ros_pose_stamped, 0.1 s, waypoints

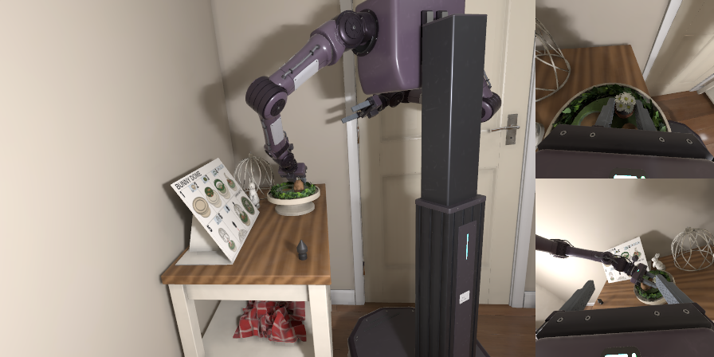R 318 13 380, 17 96 -23, 88 -26 -40, 110. L 427 216 120, 50 -57 -65, -75 -66 0, 35. Base. Camera -665 811 448, 90 -37 -24, -40 -91 -12
right_pose: {position: {x: 0.3182, y: 0.0126, z: 0.3797}, orientation: {x: -0.695, y: -0.366, z: -0.381, w: 0.487}}
right_gripper: {position: 0.1100}
left_pose: {position: {x: 0.4271, y: 0.2157, z: 0.1204}, orientation: {x: 0.828, y: -0.376, z: 0.379, w: 0.172}}
left_gripper: {position: 0.0347}
base: {forward: 0.0000, left: 0.0000, turn_left: 0.000}

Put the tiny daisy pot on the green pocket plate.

right_pose: {position: {x: 0.3183, y: 0.0128, z: 0.3797}, orientation: {x: -0.696, y: -0.366, z: -0.383, w: 0.484}}
left_pose: {position: {x: 0.4268, y: 0.2150, z: 0.1196}, orientation: {x: 0.829, y: -0.376, z: 0.376, w: 0.172}}
left_gripper: {position: 0.0475}
base: {forward: -0.0002, left: 0.0002, turn_left: -0.001}
